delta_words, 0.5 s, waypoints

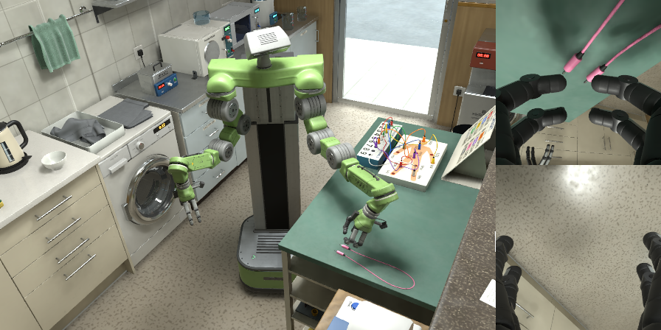R -377 1293 1511, 3 100 2, 39 0 -92, 126, tips 18 -74 147, 18 74 147, -18 74 147, -18 -74 147. L 275 1251 1234, -47 88 5, -11 0 -99, 22, tips 19 19 131, 18 -19 131, -18 -19 131, -18 19 131. Base. Camera 2111, -5 57 82, 100 9 0

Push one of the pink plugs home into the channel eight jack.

R right 0 tipaway 0t500500500i500500500m500500500r500500500 L left 13 down 21 away 5 tipaway 1 cw 2 tipleft 8 close 1t500500500i500500500m500500501r500501500 B500500500
